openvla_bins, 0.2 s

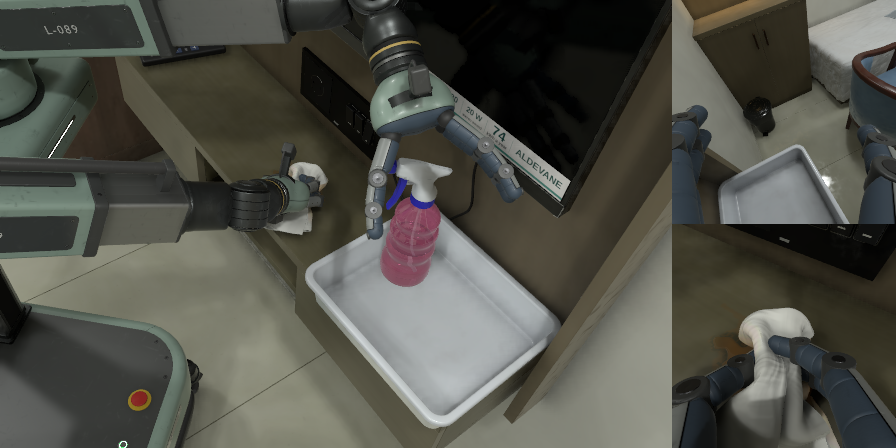R -57 -67 1124, 28 -17 94, 94 23 -24, 6, tips 0 -22 143, 12 -6 143, -12 8 142. L 112 -19 674, 27 95 -15, -96 27 0, 126, tips 0 75 145, 12 -74 147, -12 -74 147. Camera 1561, 8 -65 -76

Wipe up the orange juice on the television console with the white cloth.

145 136 123 129 128 129 0 128 128 128 128 128 128 128 128 128 128 128 128 128 128 128 255 128 128 128 128 128 128 128 128 128
